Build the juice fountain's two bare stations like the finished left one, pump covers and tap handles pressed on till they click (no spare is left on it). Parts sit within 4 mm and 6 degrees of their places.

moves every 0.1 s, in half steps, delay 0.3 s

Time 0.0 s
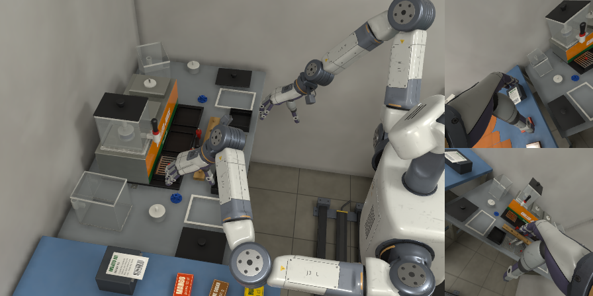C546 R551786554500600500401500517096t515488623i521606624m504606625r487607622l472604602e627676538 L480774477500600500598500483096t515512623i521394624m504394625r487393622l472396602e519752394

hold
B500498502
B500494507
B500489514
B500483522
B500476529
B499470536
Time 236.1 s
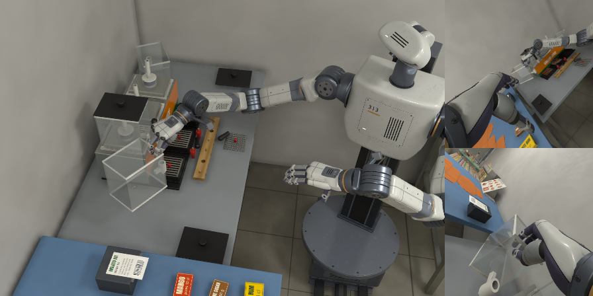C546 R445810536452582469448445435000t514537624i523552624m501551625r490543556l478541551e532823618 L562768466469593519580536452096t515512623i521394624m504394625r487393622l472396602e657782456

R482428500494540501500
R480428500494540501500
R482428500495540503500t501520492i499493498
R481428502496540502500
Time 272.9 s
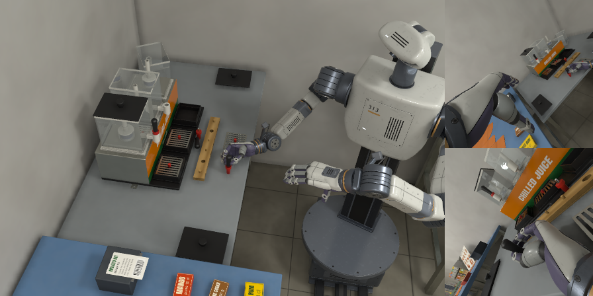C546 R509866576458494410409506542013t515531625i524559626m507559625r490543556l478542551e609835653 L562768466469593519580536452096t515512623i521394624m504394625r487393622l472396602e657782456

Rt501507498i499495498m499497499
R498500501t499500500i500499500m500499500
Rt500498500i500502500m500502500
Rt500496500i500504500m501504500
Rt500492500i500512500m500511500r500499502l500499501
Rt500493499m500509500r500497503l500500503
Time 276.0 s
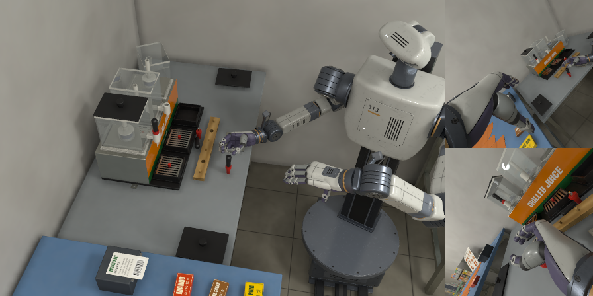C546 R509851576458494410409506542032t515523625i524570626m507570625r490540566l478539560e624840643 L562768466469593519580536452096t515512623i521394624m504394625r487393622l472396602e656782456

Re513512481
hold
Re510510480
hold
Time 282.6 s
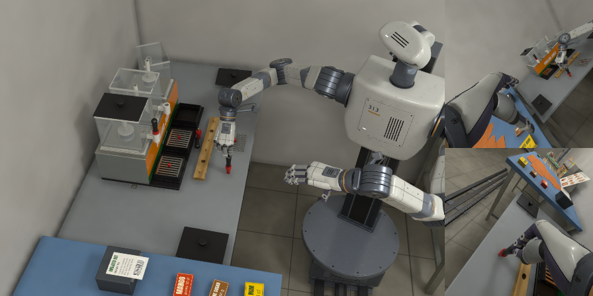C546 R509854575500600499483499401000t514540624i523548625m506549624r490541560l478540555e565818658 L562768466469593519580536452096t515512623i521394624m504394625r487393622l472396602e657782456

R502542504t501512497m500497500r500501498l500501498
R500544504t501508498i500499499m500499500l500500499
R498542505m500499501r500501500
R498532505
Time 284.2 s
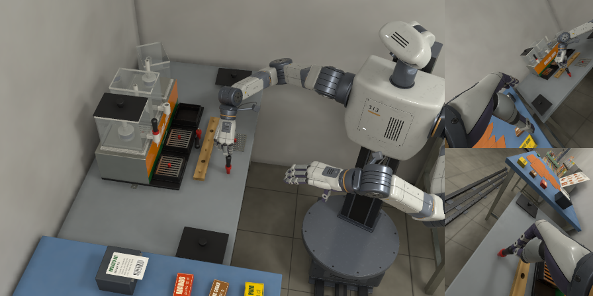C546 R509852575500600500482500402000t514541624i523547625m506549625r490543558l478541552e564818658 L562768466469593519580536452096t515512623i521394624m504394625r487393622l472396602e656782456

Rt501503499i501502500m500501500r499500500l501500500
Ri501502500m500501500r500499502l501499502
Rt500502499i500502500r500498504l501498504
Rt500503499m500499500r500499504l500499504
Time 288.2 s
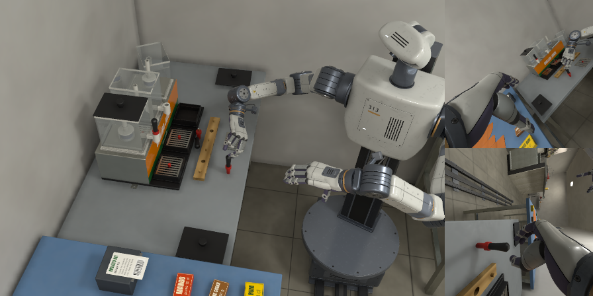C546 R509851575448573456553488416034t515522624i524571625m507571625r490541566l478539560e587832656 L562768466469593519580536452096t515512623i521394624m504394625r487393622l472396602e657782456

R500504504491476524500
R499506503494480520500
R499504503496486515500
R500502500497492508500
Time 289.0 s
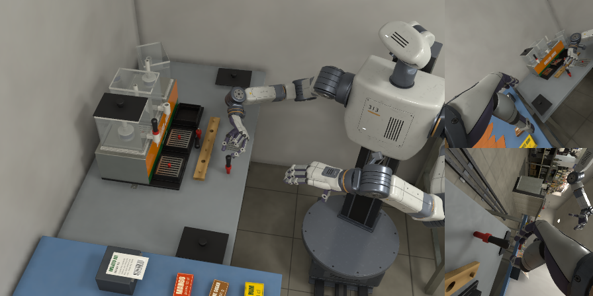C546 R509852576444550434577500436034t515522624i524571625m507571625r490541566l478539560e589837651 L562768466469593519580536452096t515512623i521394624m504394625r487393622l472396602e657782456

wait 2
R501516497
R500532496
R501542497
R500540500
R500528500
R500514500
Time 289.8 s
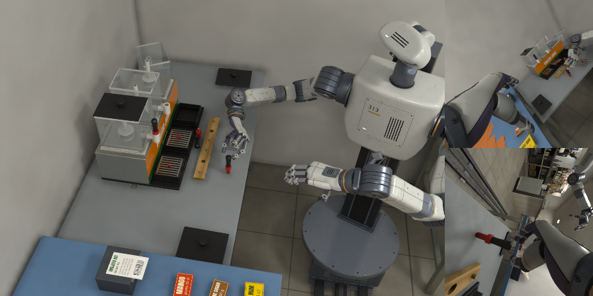C546 R510855575445550433577500436034t515522624i524571625m507571625r490541566l478539560e590838651 L562768466469593519580536452096t515512623i521394624m504394625r487393622l472396602e657782456

R500506500
hold
hold
hold
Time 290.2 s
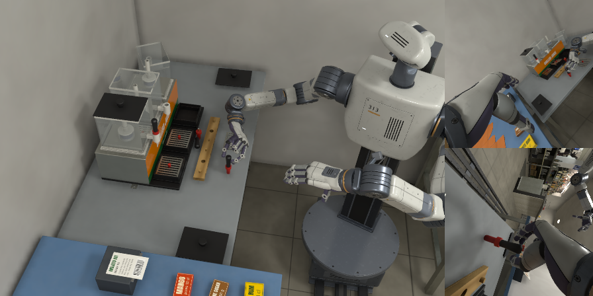C546 R510860575445550433577499436034t515522624i524571625m507571625r490541566l478539560e591839649 L562768466469593519580536452096t515512623i521394624m504394625r487393622l472396602e657782456

hold
Rt500504501i500495500m500495500
hold
Rt500504500i500495500m500495500
Rt500506500i500494500m500495500
Rt500506500i500495500m500495500
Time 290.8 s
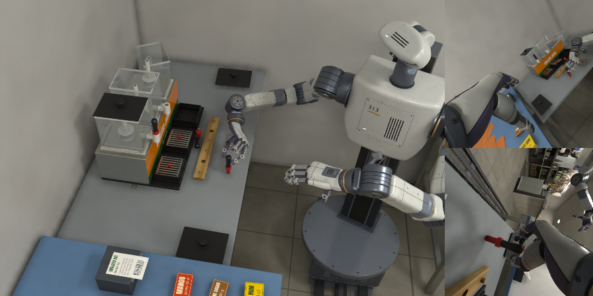C546 R510861575445550433577500436031t515523624i524569626m507569625r490541566l478539560e591839649 L562768466469593519580536452096t515512623i521394624m504394625r487393622l472396602e657782456

Ri500494500m500495500
Rt500500499m500495500
Rt500505498i500498499m500498499l501500499
Rt501511497i499496498m500497498r500500498l501500498
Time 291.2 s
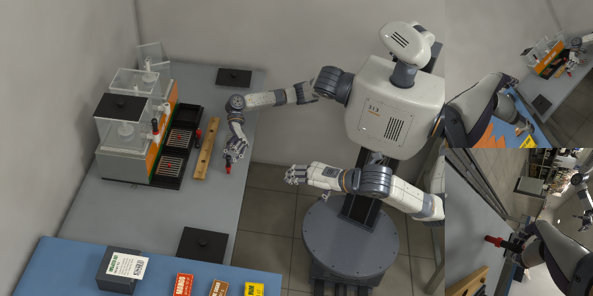C546 R510861575445550433577500436019t515529625i524563626m507563626r490541566l478539560e591839649 L562768466469593519580536452096t515512623i521394624m504394625r487393622l472396602e657782456

Rt502517496i499495498m499496497r500500497l501500497
R500494500i499493498m499494497
R500482500r500500497l501500497
R500472500r500500497
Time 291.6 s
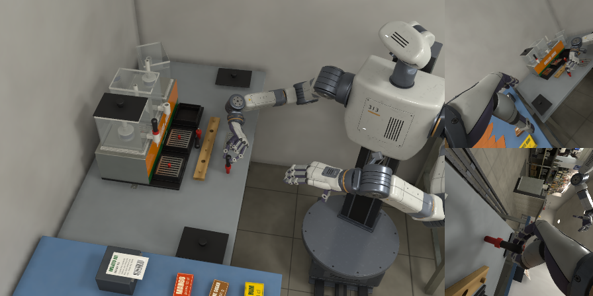C546 R510861575445550433577500436017t515530624i524562625m507562625r490541565l479539559e591839649 L562768466469593519580536452096t515512623i521394624m504394625r487393622l472396602e657782456

R500468500t501514496l501500498
R500472500r500500497l500500498
R500482500
R500492500r500501497l500500498
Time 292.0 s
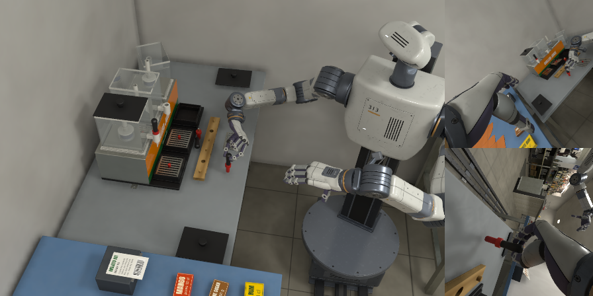C546 R510857575445550433577500436016t515531624i524562625m506562625r490540562l479539556e590838650 L562768466469593519580536452096t515512623i521394624m504394625r487393622l472396602e657782456

hold
Rr500501498l500501498
hold
hold
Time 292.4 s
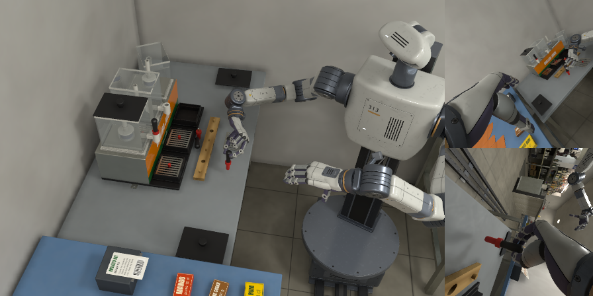C546 R510854575445550433577500436016t515531624i524562625m506562625r490541559l479539553e589837651 L562768466469593519580536452096t515512623i521394624m504394625r487393622l472396602e657782456

Rr499501499l500501499
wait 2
R486486509502504499500r500501499l500501499
R470470521502508499500
R451452532502512499500
R437440541500516500500
R431432546500518500500
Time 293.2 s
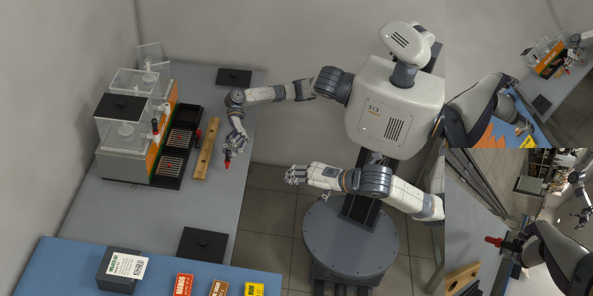C546 R508852576444550435576500435016t515531624i524562625m506562625r490542556l478542551e589837651 L562768466469593519580536452096t515512623i521394624m504394625r487393622l472396602e657782456

R429432547499518498500
R429432547501518497500
R429430547502518499500e450472506
R429430547500518500500e449470504
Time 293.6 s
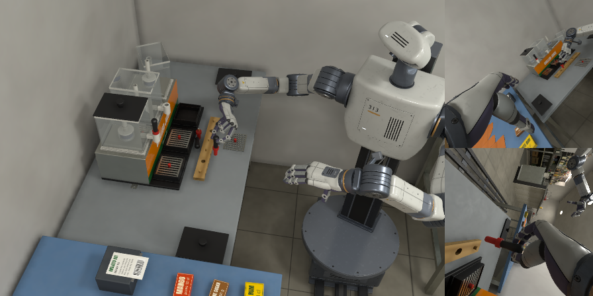C546 R495840585437551441568500427016t515531624i524562625m506562625r490543556l478542551e582832654 L562768466469593519580536452096t515512623i521394624m504394625r487393622l472396602e657782456

R428430545500518500500i498492497
R428432545500518500500
R427430548502520499500
R427430548502520499500
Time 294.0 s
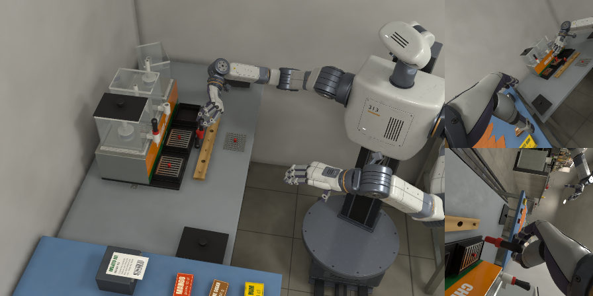C546 R481827594432552449559499419016t515531624i524562625m506562625r490543556l478542551e572826656 L562768466469593519580536452096t515512623i521394624m504394625r487393622l472396602e657782456

R428432545502518499500
R427430546500518500500
R428432545500518500500
R437440541502518499500
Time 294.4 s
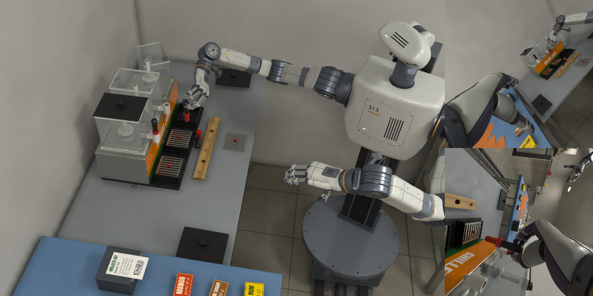C546 R467813604426553458549499413016t515531624i524562625m506562625r490543556l478542551e562818657 L562768466469593519580536452096t515512623i521394624m504394625r487393622l472396602e656782456

R447450534502514499500
R463470524500510500500
R475490516501508502500
R487516510
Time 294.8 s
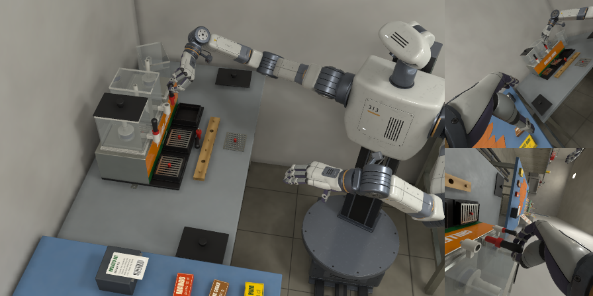C546 R453800613423554467538499408016t515531624i524562625m506562625r490543556l478542551e551808655 L562768466469593519580536452096t515512623i521394624m504394625r487393622l472396602e657782456

R495528504
R499528503
R500516500
hold
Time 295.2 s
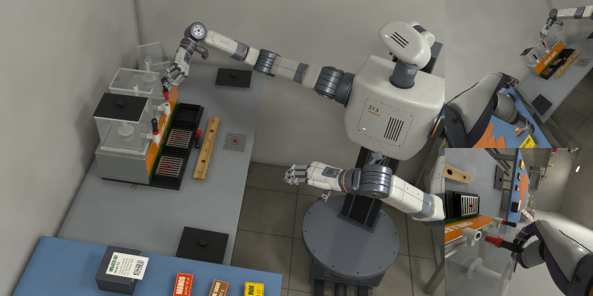C546 R448799616421554471534499406016t515531624i524562625m506562625r490543556l478542551e548804654 L562768466469593519580536452096t515512623i521394624m504394625r487393622l472396602e657782456

hold
hold
R500502500
hold
hold
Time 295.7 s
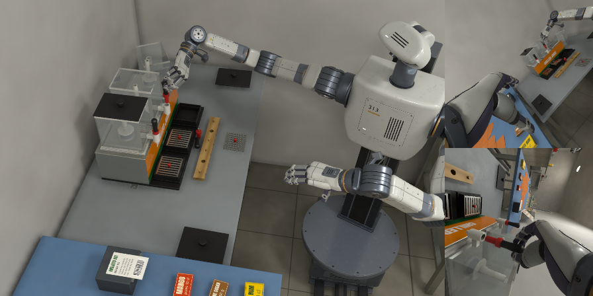C546 R448802616421554471534499406016t515531624i524562625m506562625r490543556l478542551e549806654 L562768466469593519580536452096t515512623i521394624m504394625r487393622l472396602e656782456

hold
R501502497
R501506497499500503500
R501510497
R500510500499500503500
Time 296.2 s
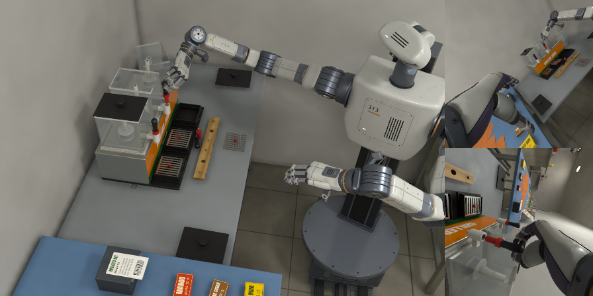C546 R448803616421554471534499406016t515531624i524562625m506562625r490543556l478542551e549806654 L562768466469593519580536452096t515512623i521394624m504394625r487393622l472396602e656782456

R500512500
R500514500
R500512500
R500506500
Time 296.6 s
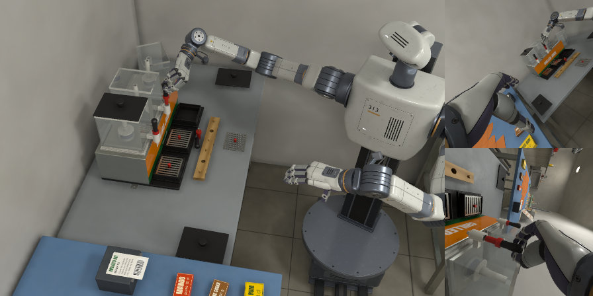C546 R448804616420552471534500406016t515531624i524562625m506562625r490543556l478542551e550807654 L562768466469593519580536452096t515512623i521394624m504394625r487393622l472396602e656782456

R500502500
hold
hold
R500510500
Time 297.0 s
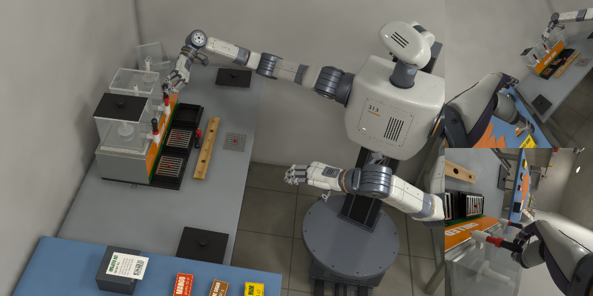C546 R448806616420552470534500406016t515531624i524562625m506562625r490543556l478542551e550808654 L562768466469593519580536452096t515512623i521394624m504394625r487393622l472396602e656782456

R500518500
R500524500
R500524500
R501522502
R501518502t500514496m500494498
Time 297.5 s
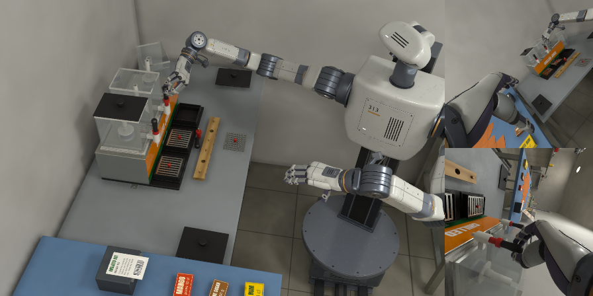C546 R448808616420552471534500406016t515531624i524562625m506562625r490543556l478542551e551809654 L562768466469593519580536452096t515512623i521394624m504394625r487393622l472396602e656782456

R500514500
hold
R500502500
hold
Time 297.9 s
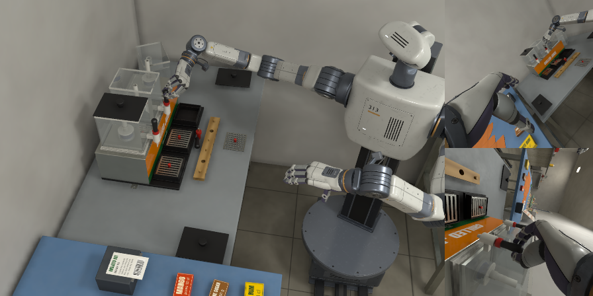C546 R448813616420552470534499406016t514531624i524562625m506562625r490543556l478542551e552811654 L562768466469593519580536452096t515512623i521394624m504394625r487393622l472396602e656782456

hold
Rt500507498i499496499m500497499
Rt499500500i500499500m500499500
Rt500498500i500502500m500502500
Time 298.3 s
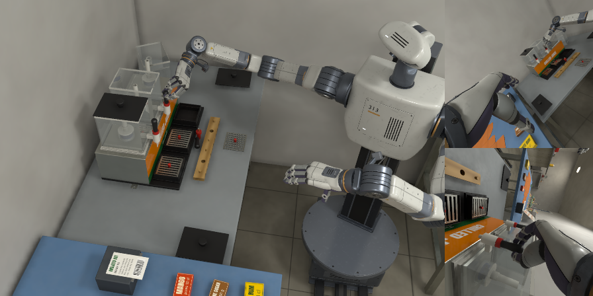C546 R448813616420552470534499406016t514531624i523562625m506562625r490543556l478542551e552811654 L562768466469593519580536452096t515512623i521394624m504394625r487393622l472396602e656782456

R500496500t500496500i500504500m500504500
R500480500t501494500i500508500m500508500r500499502l500499501
R502466499t501494500r500497503l501497503
R508468498t501497500m500504500r500498506l500499504
R515482499501502497500r500499504l501499503
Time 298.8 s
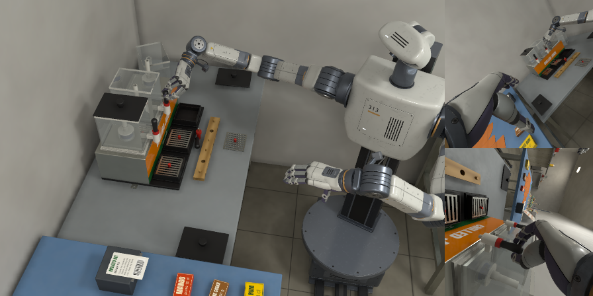C546 R448813616420552470534499406021t514528624i523564625m506564625r490543556l478542551e552811654 L562768466469593519580536452096t515512623i521394624m504394625r487393622l472396602e656782456

R530504499500502496500r500500503l501499506
R546522498501504493500r500500502l501499504
R568540499502506490500r500500502l500500504
R585550497501506488500r500500502l500500502
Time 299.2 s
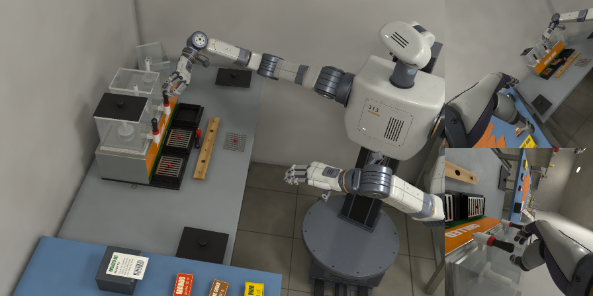C546 R450808616420553471534500406032t515523624i524570625m506570625r490540561l478540554e552809655 L562768466469593519580536452096t515512623i521394624m504394625r487393622l472396602e656782456

R594556498501506488500r500500502
R596558497503506488500r500500502
R594560498504506485500r500500502
R592564498504508485500e589532506
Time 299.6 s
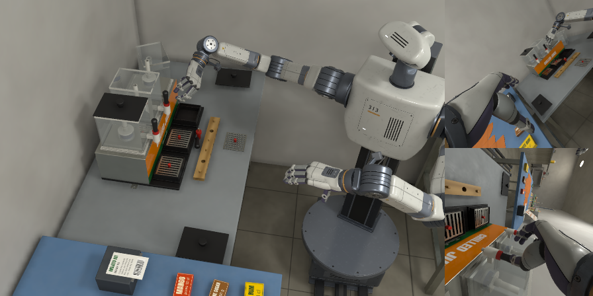C546 R462815616422558475530499405032t515523624i524571625m506570625r490540563l478539559e563815659 L562768466469593519580536452096t515512623i521394624m504394625r487393622l472396602e656782456

R589566500502508486500e583550487
R585568502502508486500e579550480
R583574503503508483500e581536484
R581578504504508480500e583520489
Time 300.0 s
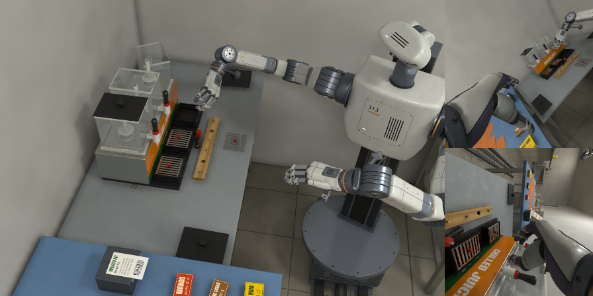C546 R481827615427565480525499403032t515523624i524571625m506570625r490540566l479539560e581822662 L562768466469593519580536452096t515512623i521394624m504394625r487393622l472396602e656782456

R576580506504510480500
R571582506504510480500
R566586509504510480500
R560584509504510480500
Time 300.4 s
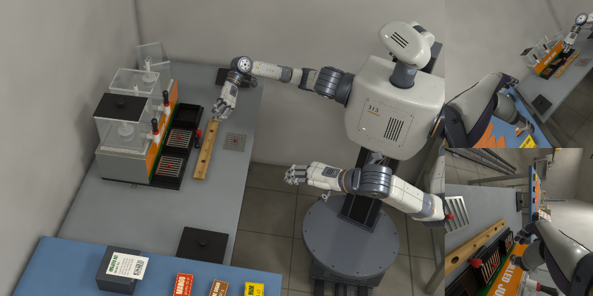C546 R498841616433573486519498402032t515523624i524571625m506570625r490540566l479539560e598830658 L562768466469593519580536452096t515512623i521394624m504394625r487393622l472396602e656782456

R551574509503510483500
R538558506503508488500
R522536505503504492500
R511516504
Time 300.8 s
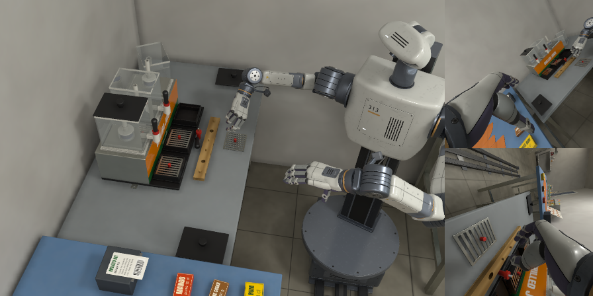C546 R512858617442581492512499401032t515523624i524571625m506570625r490540566l479539560e612832655 L562768466469593519580536452096t515512623i521394624m504394625r487393622l472396602e656782456

R503504501
hold
hold
R500500500
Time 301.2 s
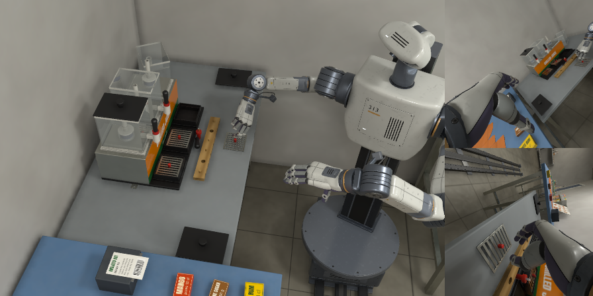C546 R517867619447585496508500400032t515523624i524571625m506570625r490540566l479539560e617832654 L562768466469593519580536452096t515512623i521394624m504394625r487393622l472396602e656782456

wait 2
R500520500t500502500i500499500m500499500
R498542501t501507499i500496499m500497499r500500499l500500499
R498554501t500502500i500499500m500499500r500500501l501500500
R500550500t500507498i500497499m500497499r500500499l500500499
R500536500t499500500i500500501m500499500r500500501l500500501
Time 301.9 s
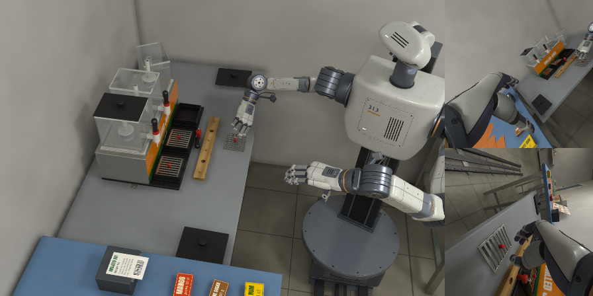C546 R517868619447585495508500400032t515524624i524570625m506570625r490540566l479539560e617832653 L562768466469593519580536452096t515512623i521394624m504394625r487393622l472396602e656782456

R500520500t500506499i500497500m500497500r500500498l500500499
Rt501509498i499495499m500495499r500500497l501500497
Rt500500501i500499500m500499500r500501500l501500500
Rt500495501r500500502l500500501
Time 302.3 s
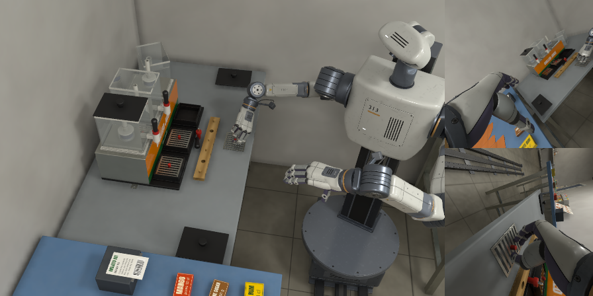C546 R517877618447585495508500400023t515530623i524567625m506567625r490540566l479539559e618835650 L562768466469593519580536452096t515512623i521394624m504394625r487393622l472396602e656782456

Rt499492502m500502501r500500502
Rt500496501i501502501r500500501
R500502500
hold
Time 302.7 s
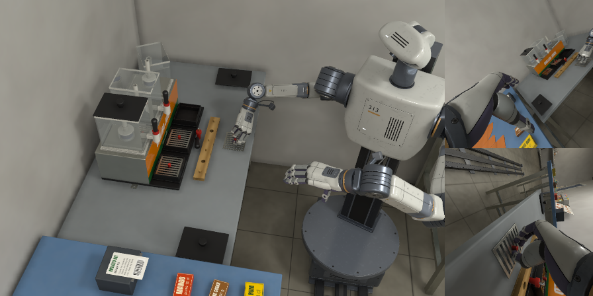C546 R517878619447585495508500400019t515531624i523565625m506565624r490540565l479539559e617835650 L562768466469593519580536452096t515512623i521394624m504394625r487393622l472396602e656782456

hold
Rt500506500i500496500m500495500
Ri500495500
Rt500506500m500495500
Rt500506500i500495500m500495500
Rt500501500i500499500m500495500
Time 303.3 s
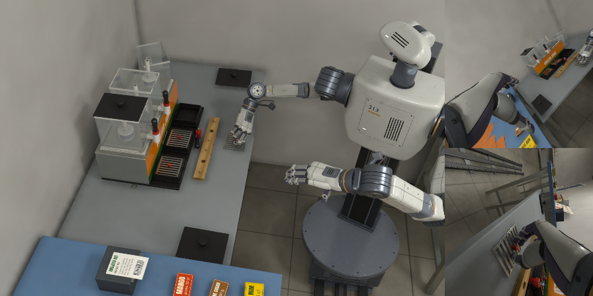C546 R517878619447585495508500400022t515528625i523565625m506566625r490540566l478539559e618835650 L562768466469593519580536452096t515512623i521394624m504394625r487393622l472396602e656782456

Rm500495500
Rt500500499m500495500
Rm500495500
Rm500495500
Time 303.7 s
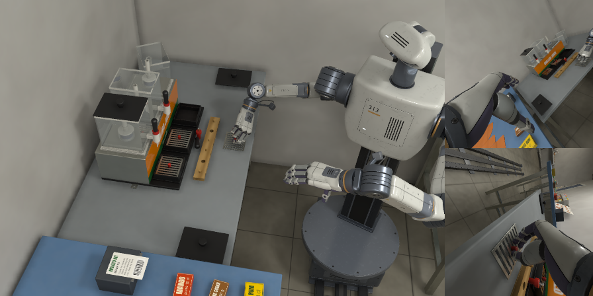C546 R517878618447585495508499400012t515533625i523562626m506559625r490540566l478539559e618835650 L562768466469593519580536452096t515512623i521394624m504394625r487393622l472396602e656782456

Rt500505499i500497499m500499499
Rt501510498i500495499m500499498r500500498l500501499
Rt501514496i500493498m500497497r500500497l501500497
R499494503l501501497
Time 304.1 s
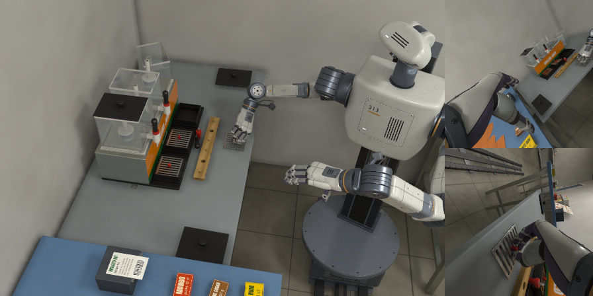C546 R517878618447585495508499400010t515532624i523562626m506553626r490540566l478539559e618835650 L562768466469593519580536452096t515512623i521394624m504394625r487393622l472396602e656782456

R500480500r500500497
R500468500m500499500r500500497l501500498
R500466500t500510497i498490497l500500498
R500474500t500503499i499496498r500500497l500500498e497496504
